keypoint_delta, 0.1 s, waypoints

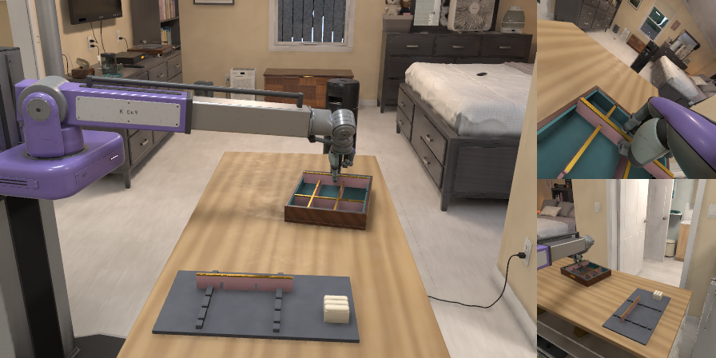R 210 557 1495, -3 100 1, 19 -1 98, 1, tips 14 39 122, 23 56 121, 6 55 123, -8 29 64, -17 31 56. Base. Camera 618, 0 35 94, 100 0 0

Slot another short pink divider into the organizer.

R495504501503500503502500494t500508497i500498499m500495498r500500498l501500501 B500501500
